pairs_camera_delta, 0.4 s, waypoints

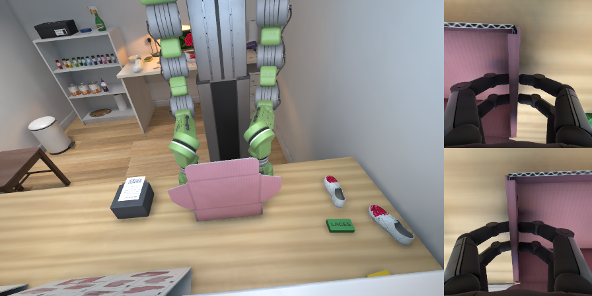R -91 186 791, 9 77 64, 99 -10 -1, 5, tips 18 -14 131, 18 6 128, -18 6 128, -18 -14 132. L 139 167 791, 10 81 57, 99 -11 -1, 8, tips 18 7 128, 18 -17 128, -18 -17 127, -18 7 129. Base. Camera 683, -9 -76 -64

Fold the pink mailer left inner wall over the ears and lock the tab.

R: position x=+1 y=+2 z=+3 rotation rx=+0.1 ry=+0.0 rz=+0.0 grip=-5 thumb thumb_x=+0 thumb_y=+15 thumb_z=-8 index index_x=+2 index_y=-19 index_z=-14 middle middle_x=+2 middle_y=-19 middle_z=-15 ring ring_x=+2 ring_y=+24 ring_z=-14 | L: position x=-2 y=-14 z=-15 rotation rx=-27.8 ry=+0.7 rz=-0.1 grip=+2 thumb thumb_x=+0 thumb_y=+1 thumb_z=+0 index index_x=+0 index_y=+0 index_z=+0 middle middle_x=+0 middle_y=+0 middle_z=+0 ring ring_x=+0 ring_y=+0 ring_z=+0
